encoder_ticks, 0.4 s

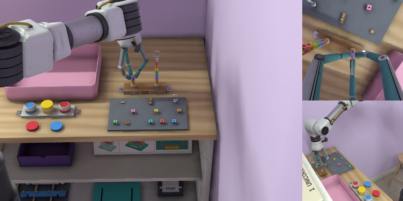R joints 78 6 -113 61 91 -65 -64, 655 -5 68, -1 -2 -100, -51 86 -1, 12, tips 0 -14 199, 11 7 199, -9 5 198. Torso joints 500. Base. Camera -436 -1002 1231, 58 48 -66, 63 -78 -2
2939,2113,764,2737,3079,1314,1324,12,0,-14,199,11,7,199,-9,5,198,500,0,0,2048

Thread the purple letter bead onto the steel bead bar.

2934,2111,763,2732,3075,1318,1324,9,0,-12,199,9,4,198,-9,5,198,500,0,0,2048
